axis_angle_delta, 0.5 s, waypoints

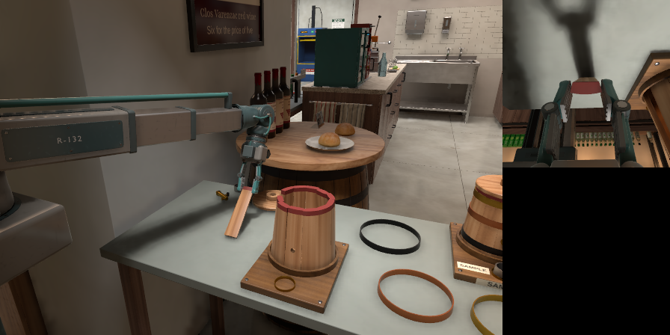R 650 -269 113, -42 0 -91, 0 -100 0, 36. Base. Camera -225 -718 557, 84 42 -36, 44 -90 -2

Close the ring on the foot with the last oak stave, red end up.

position: -3.2 0.0 2.7; rotation: 0.07 0.98 -0.17 0.2; gripper: 3.4
base: 0.0 0.0 0.0
